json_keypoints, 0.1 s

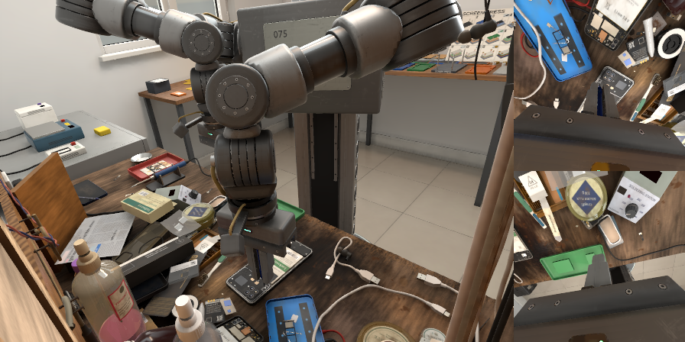R 367 -140 92, 0 0 -100, -42 -91 0, 0. L 590 30 45, 0 0 -100, -14 -99 0, 8. Base. Camera 915 199 425, -80 -38 -47, -37 92 -11
{"right": {"points": [367.3, -139.8, 212.0, 371.6, -130.9, 91.9, 363.1, -149.0, 92.0]}, "left": {"points": [589.8, 31.0, 164.6, 587.6, 16.5, 44.7, 591.6, 44.5, 44.6]}, "base": [0.0, 0.0, 0.000]}

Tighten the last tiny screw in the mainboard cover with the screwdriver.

{"right": {"points": [367.2, -139.6, 212.0, 371.5, -130.8, 91.9, 363.1, -148.9, 92.0]}, "left": {"points": [589.5, 31.4, 164.4, 593.2, 21.5, 44.4, 585.8, 40.3, 44.3]}, "base": [0.1, 0.0, 0.000]}
